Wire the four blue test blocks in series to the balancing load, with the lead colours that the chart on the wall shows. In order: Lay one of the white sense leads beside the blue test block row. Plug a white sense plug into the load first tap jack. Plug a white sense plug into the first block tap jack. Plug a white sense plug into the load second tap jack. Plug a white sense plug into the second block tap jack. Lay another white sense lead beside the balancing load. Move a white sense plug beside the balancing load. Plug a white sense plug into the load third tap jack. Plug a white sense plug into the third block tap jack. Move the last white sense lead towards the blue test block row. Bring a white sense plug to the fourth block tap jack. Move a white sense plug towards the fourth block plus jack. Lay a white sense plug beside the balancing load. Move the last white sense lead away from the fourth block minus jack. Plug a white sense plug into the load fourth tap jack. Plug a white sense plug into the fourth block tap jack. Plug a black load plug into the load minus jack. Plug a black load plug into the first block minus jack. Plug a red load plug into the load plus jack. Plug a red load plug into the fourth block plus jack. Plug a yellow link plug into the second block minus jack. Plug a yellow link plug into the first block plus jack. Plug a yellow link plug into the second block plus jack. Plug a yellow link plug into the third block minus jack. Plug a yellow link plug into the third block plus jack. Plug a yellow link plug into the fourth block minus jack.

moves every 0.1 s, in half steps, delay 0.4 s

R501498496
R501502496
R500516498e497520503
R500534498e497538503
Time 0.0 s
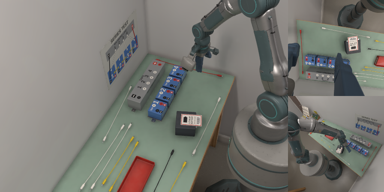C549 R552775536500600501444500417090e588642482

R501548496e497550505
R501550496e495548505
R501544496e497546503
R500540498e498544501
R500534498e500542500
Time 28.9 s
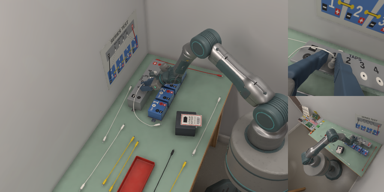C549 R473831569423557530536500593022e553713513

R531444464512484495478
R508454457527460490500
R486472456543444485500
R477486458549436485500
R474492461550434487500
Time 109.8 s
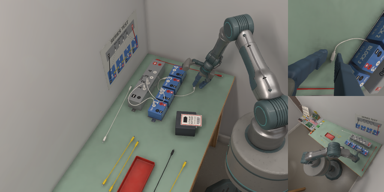C549 R555850580463593507408462514026e591708530

R497514497
hold
R497508497500502502495
hold
R496506499501500502497
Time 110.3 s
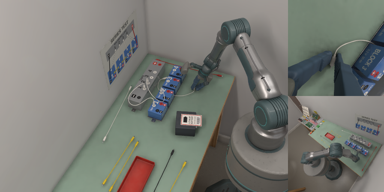C549 R553856580463593506408463513013e589713532

hold
hold
hold
R499476498
R500444498502502500500
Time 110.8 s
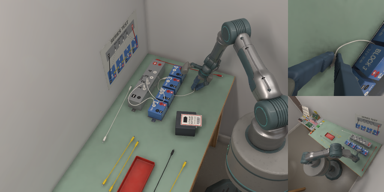C549 R553857580462592506408462513007e589714532

R509404498503506503500
R520384494503512507500
R530370497499522514500
R536368496493532521500
R540368497487542530500
R544370496481550537500
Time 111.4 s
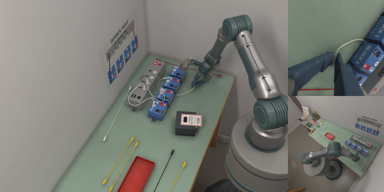C549 R553847580462592508409461514007e591705529

R550372496480554542500
R554372496481556545500
R558372497483556547500
R560372498484554550500
R558370499490550551500
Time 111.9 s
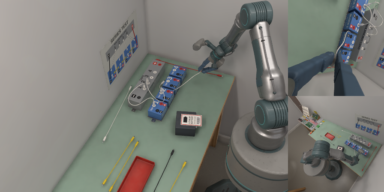C549 R563814580447583516428446544007e604681517

R543378502492546552500
R487426503486534552500
R429484506477520552500
R395538508471512551500
R391566507468510550500
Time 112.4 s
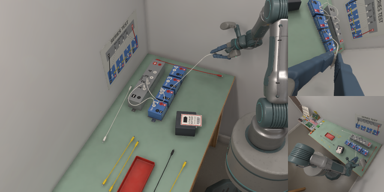C549 R578781579429560537484435575007e620666500

R396580504468510548500
R398582505469512546500
R401584503471512543500
R400586505476510540500
R402590506481510537500
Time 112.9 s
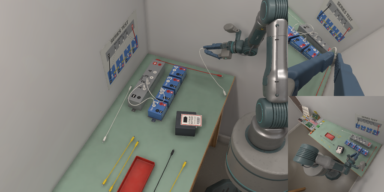C549 R562779581416534543526456586007e616673510

R404592506486508532500
R408592505492502525500
R415590504498498518500
R427584503502496511500
R442574503503496507500
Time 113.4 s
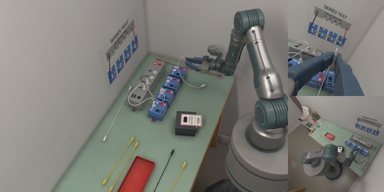C549 R536801584412512545544490589007e598702529

R461558501
R475544500
R486524499
hold
hold
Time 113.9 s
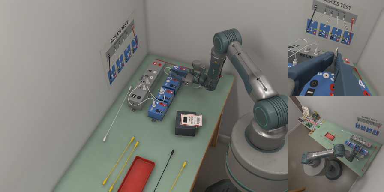C549 R516823586410500544544500590007e582732535

hold
R500506498
R500512498
R501516496
R501514496
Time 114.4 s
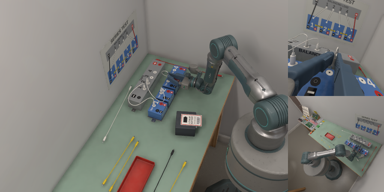C549 R512829587410499544544500590007e579739535

R501510496
hold
R500498498
hold
hold
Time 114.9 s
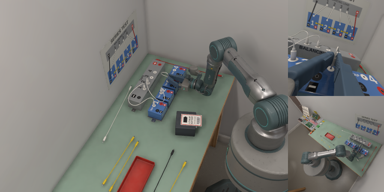C549 R512833587410499544544500590007e579742535

R500504498
R500508498
hold
hold
R500498498
R500494498502500499511
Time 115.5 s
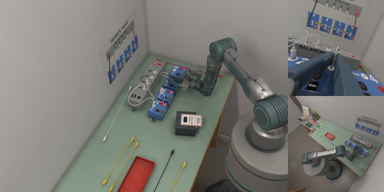C549 R512833587410499544544500590007e579743535

hold
hold
hold
R499496498499500498500
R494496501490500481500
R491496504481500460500
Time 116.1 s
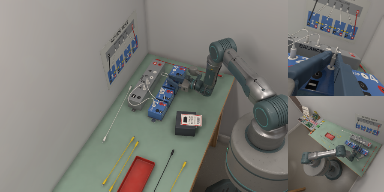C549 R512834587410499544544499590018e579743535

R491494504477500451500
R494498501475500449500
R496502499474500446500
R500500498477500449500
R501498496485500468500
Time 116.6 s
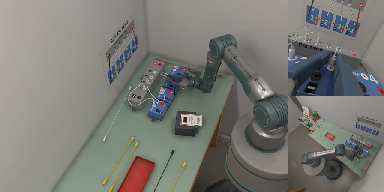C549 R511834588411514544544499590018e578734534

R501498494493500486482
hold
hold
hold
hold
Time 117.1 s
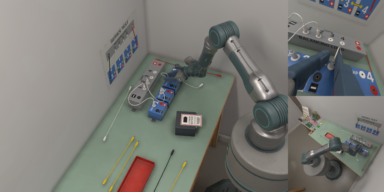C549 R510834588425555537544499590018e575713527

hold
hold
hold
R497470497
R490440500501496502500
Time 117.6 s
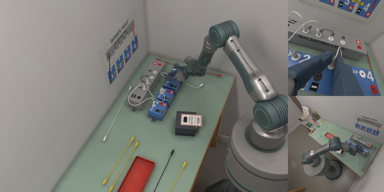C549 R510834588426557536544499590010e575712526

R465416502501486504500
R441422505497476503500
R415446511498472500500
R407474513499470498500
R416502509501476496500
R435518505503482497500
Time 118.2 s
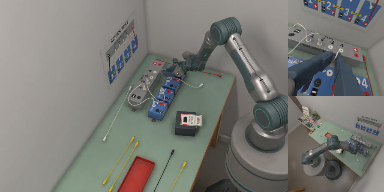C549 R505823588423556532538500592010e576706524

R461530501
R482532500
R496522499500500500500
R500506498
hold
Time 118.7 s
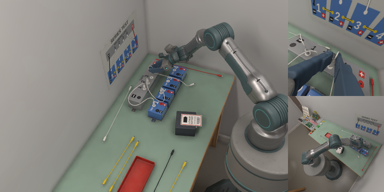C549 R485821591420558515517499598010e569713524

hold
hold
R499504496
R497510495
R499514496
R500512498
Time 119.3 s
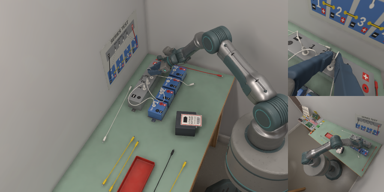C549 R484825592420558514517499599010e568718525

hold
hold
hold
hold
R501500496
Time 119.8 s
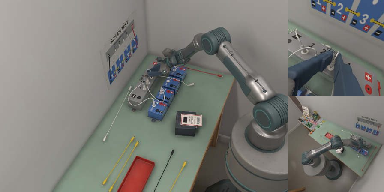C549 R483828592420558514517499599010e567721525

R503500495
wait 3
R501512496
R501526496
R501528496
R501526494
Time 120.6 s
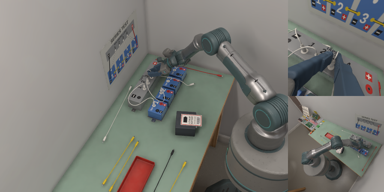C549 R483828592420558515517499599010e567721525

R501528496
R501528496
R501522496
hold
hold
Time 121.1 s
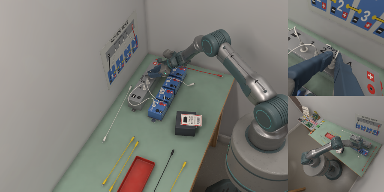C549 R484831592420558515517499599010e567724526

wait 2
R501512496
R501506496
R501500496
R501496496
hold
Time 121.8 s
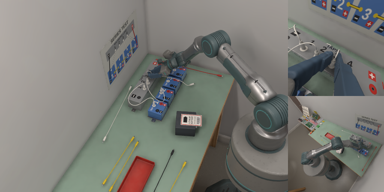C549 R484832591420558514517499599010e567725526

hold
hold
R501494496
hold
hold
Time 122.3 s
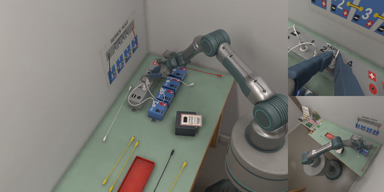C549 R484832591420558514517499599010e567724526

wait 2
R501494496500500500512
hold
R500496498
R503498497
R511490498
R523478499
R536468496
R545462490
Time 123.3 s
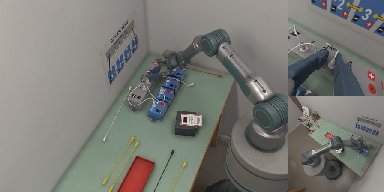C549 R483831591420558514517499599022e567723526

R552462488
R560468488499502496504
R578484484505500481500
R597498482513494464500
R606514480520488449500
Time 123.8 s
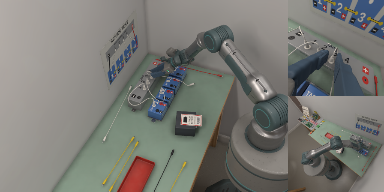C549 R490826591420558515517499598022e571717526

R607526480526484441500
R607534482531480438500
R608538485531478438500
R608544487531476439500
R603550490530476441500
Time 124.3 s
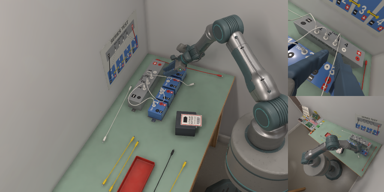C549 R511824588434573518513488598025e578702523

R590562493522480452500
R577570496513488464500
R556560497505494479500
R529538499
R510524500
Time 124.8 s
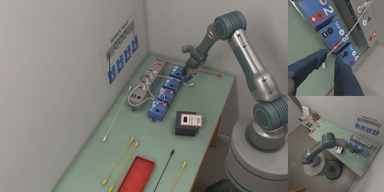C549 R538834585473591532481463591026e578695519

R504522501
R502516500
hold
hold
hold
